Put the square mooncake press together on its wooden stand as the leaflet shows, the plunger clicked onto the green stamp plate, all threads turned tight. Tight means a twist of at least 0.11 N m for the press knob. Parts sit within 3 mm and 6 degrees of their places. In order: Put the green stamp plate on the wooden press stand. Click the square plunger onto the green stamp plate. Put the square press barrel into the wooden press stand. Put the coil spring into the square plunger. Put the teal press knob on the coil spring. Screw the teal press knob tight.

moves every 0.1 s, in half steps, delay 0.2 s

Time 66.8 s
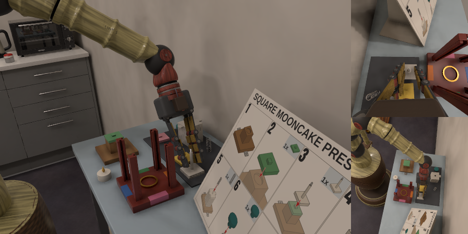C525 R502610425524588459414499449019e396498433

hold
hold
hold
hold
hold
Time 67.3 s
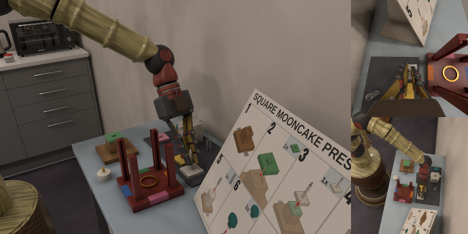C525 R502610425524588459414499449008e396498433

R499488498
R499478498
R497462500500496500500
R494448499500492500500
R491428502500484500500
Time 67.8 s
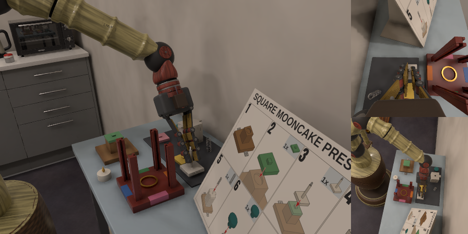C525 R502607425524588459414499449008e395497433

R488416504500476500500
R486410505501468502500
R486408508501464502500
R484408509500464500500
R481412512500464500500
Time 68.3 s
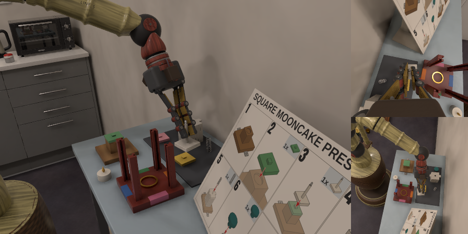C525 R499587427532588465427499431008e383491430

R472426516500462500500
R458442521500462500500
R443464531501462502500
R432478539501462502500
R423490544501462502500
